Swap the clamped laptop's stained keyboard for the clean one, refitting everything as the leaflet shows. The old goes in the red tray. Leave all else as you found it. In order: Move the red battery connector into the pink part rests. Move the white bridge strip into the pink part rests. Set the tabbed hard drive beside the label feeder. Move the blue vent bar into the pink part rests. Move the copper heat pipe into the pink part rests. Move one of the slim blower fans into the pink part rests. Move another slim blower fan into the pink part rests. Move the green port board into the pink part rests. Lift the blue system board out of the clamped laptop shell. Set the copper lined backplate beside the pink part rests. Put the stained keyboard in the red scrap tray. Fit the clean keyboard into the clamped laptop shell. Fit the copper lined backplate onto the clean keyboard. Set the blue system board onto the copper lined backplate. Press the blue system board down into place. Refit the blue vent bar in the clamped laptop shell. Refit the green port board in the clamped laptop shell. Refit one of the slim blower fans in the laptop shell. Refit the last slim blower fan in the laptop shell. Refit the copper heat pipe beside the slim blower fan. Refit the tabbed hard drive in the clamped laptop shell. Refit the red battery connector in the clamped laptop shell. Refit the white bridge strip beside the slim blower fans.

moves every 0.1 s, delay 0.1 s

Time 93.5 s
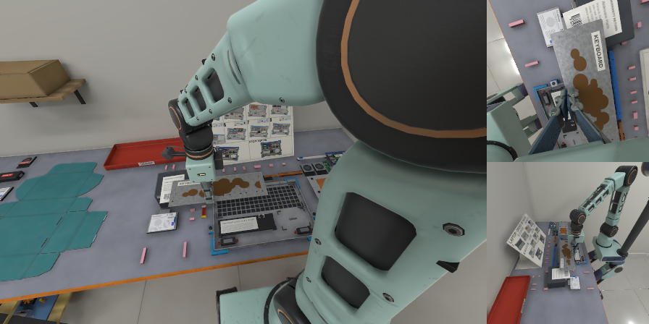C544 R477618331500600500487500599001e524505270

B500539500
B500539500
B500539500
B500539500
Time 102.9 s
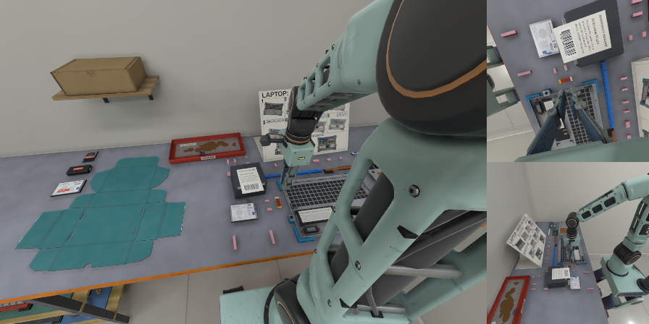C544 R540619344500600501486499599011e532505268

R543503467
R543508466e513501479
R542514467
R540520469
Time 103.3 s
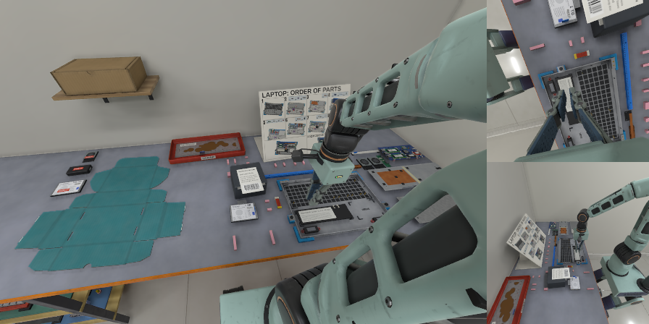C544 R560622327499600501486499599011e539505256

R539522471
R534520474
R524514481
R514507490
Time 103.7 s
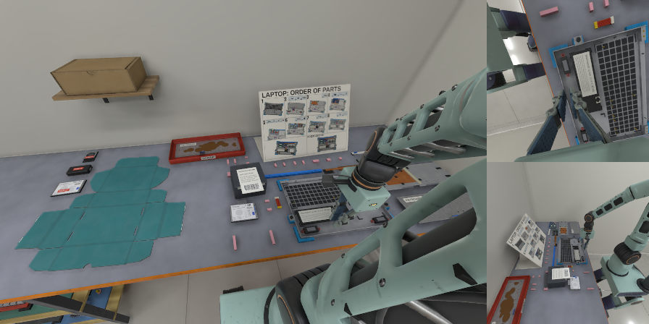C544 R574630316499600501486499599011e539505257

R507503496
hold
hold
hold
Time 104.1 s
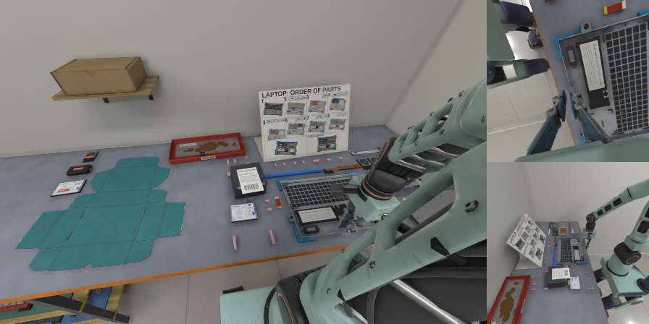C544 R578632313500600501486500599011e538505259

B500499500
B500496500
R500500501500501500500 B500493500
B500490500
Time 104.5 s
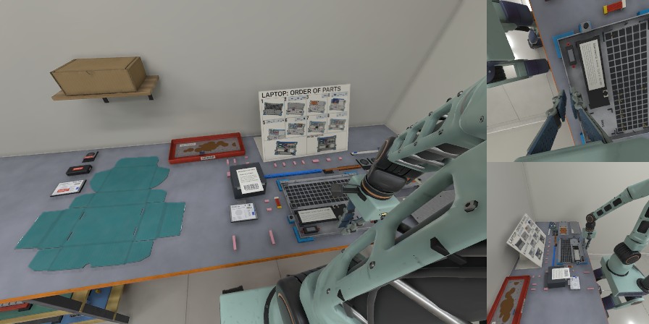C544 R578632313501600500486500599011e539504259

B500487500
B500483500
B500481500
B500478500
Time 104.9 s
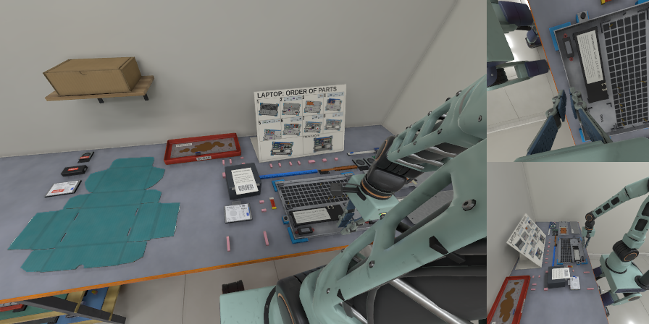C544 R578632313501600500487500599011e538504259

B500476500
B500473500
B500470500
B500468500
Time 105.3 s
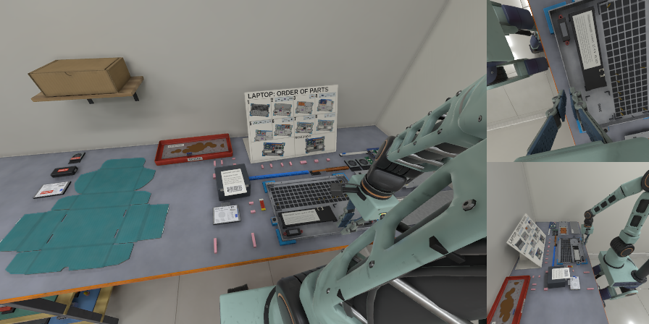C544 R578632313500600500487500599011e538504259

B500466500
B500465500
B500464499
B499463499
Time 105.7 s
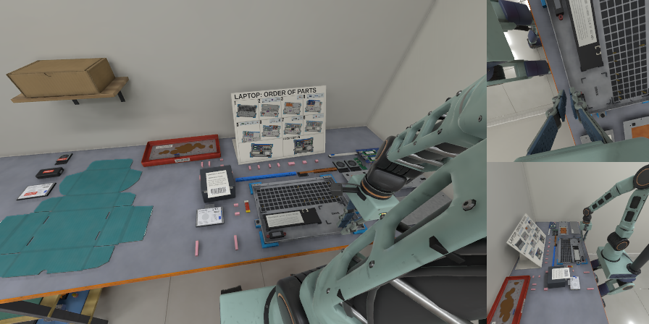C544 R578632313500600500487500599011e538504259

B499462500
B500461500
B500460500
B500460500
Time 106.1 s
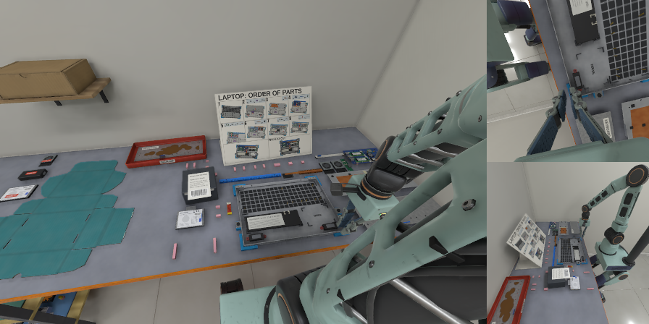C544 R578632313500600500487500599011e540504259

B500461500
B500461500
B500462500
B500463500
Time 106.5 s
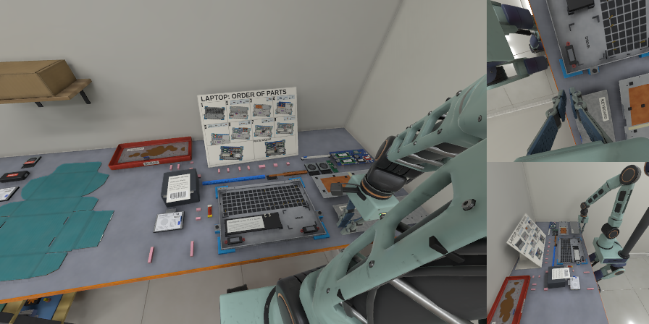C544 R578632313500600500487500599011e541504259

B500465500
B500466500
B500467500
B500469500
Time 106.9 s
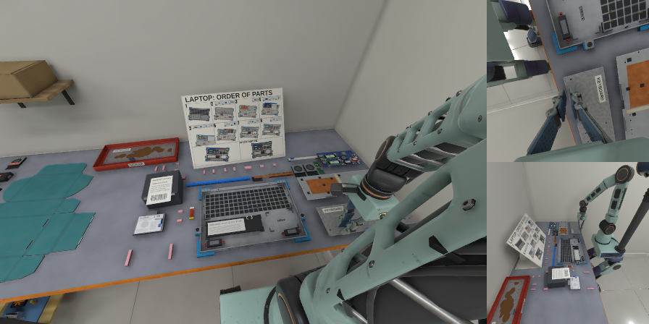C544 R578632313500600500487500599011e540504259

B500472500
B500474500
B500477499
B500479499
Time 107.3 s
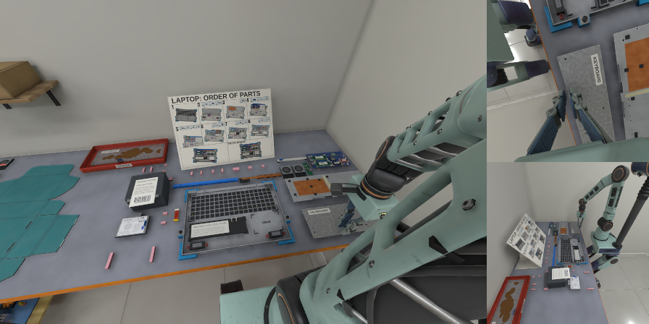C544 R578632313500600500487500599011e539504259

B500482500
B500485501
B500489500
B500492500
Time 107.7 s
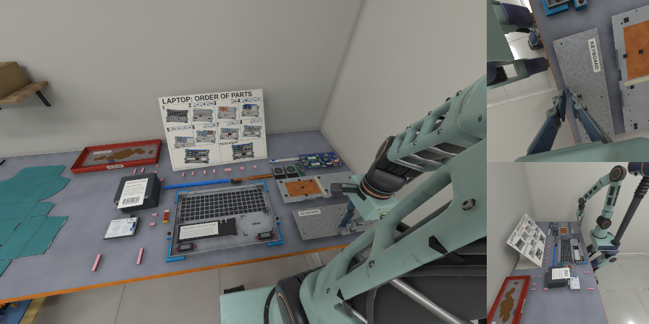C544 R578632313500600500487500599011e539504259

B500495500
hold
hold
hold
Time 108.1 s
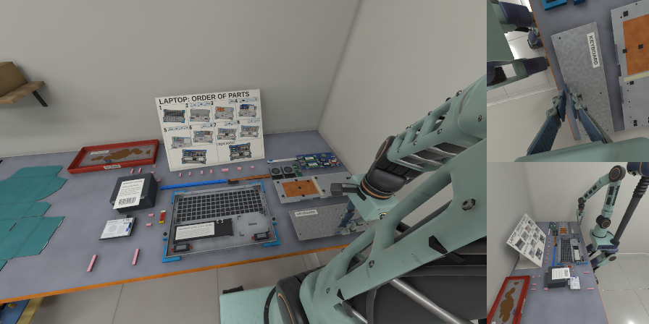C544 R578632313500600500487500599011e538505259

R499501499
R498502499
R498505499
R499508499
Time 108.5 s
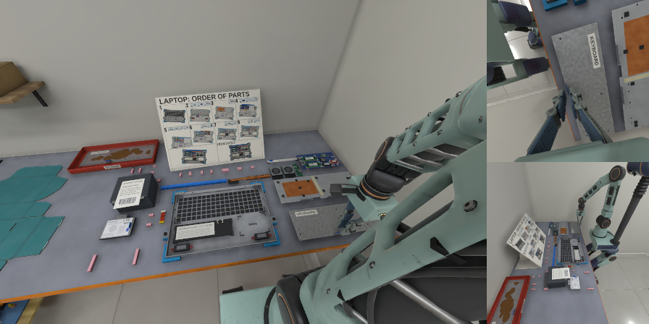C544 R577632313500600500487500599011e538504259

R500510500
R500510500
R500509500
R500507500500499500500
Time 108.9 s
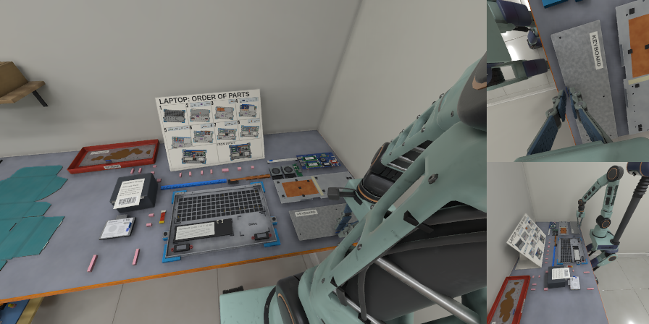C544 R577636313500600500487500599011e537504264

R500504500
R500502500
hold
hold
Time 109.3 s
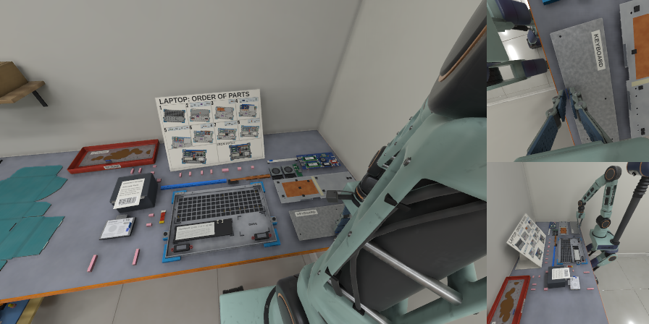C544 R577638313500600500486500599011e536505268

R500500500500500500489
hold
hold
hold
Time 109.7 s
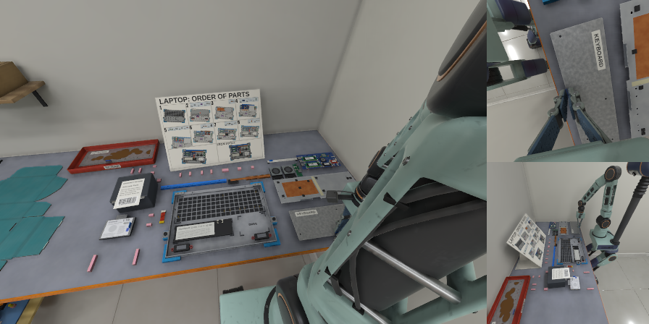C544 R577638313500600500486500599001e536505268

hold
hold
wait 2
R500497500
R500493500
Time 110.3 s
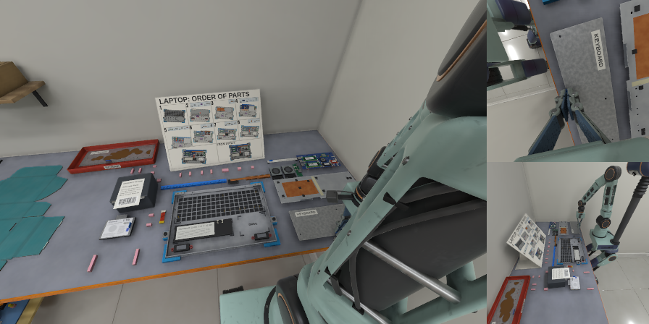C544 R577638312500600500486500599001e536505268

R499486501
R496481503
R488481508
R478487515
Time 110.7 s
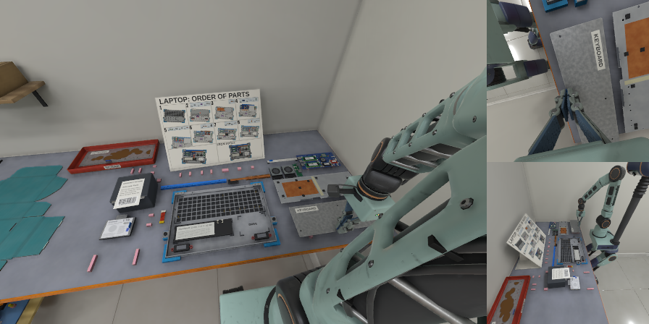C544 R576632314501600500487500599001e538504260

R468494522
R460498527500500501500
R457500528
R455500528
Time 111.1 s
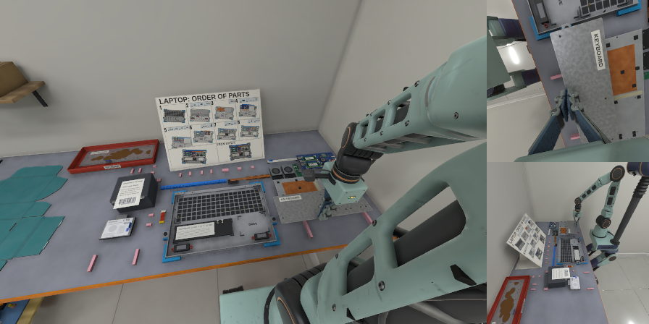C544 R561629324501600499487501599001e538504259

R455500525
R454500521
R451500512
R449500504
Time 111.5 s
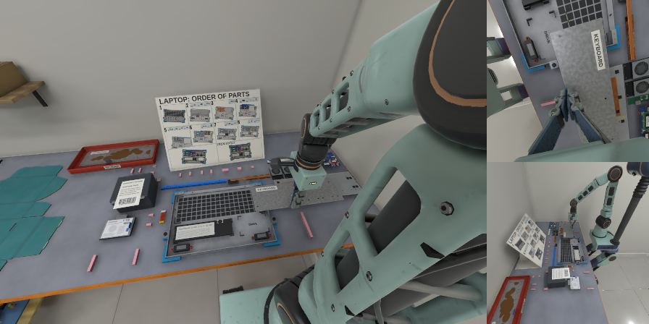C544 R539630334501600499487501599001e533504266

R447500499
R448500497
R448500496
R447499495
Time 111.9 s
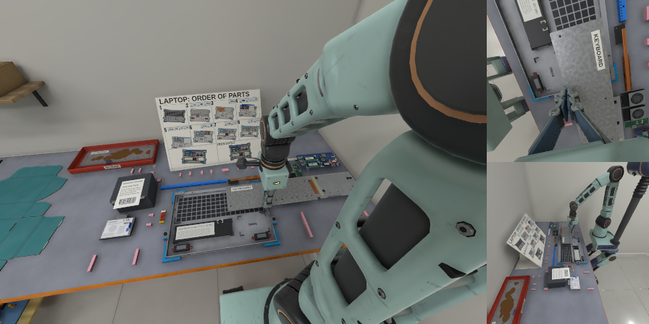C544 R519630333501600500487500599001e531504266

R447500495
R448500495
R448500496
R449501496
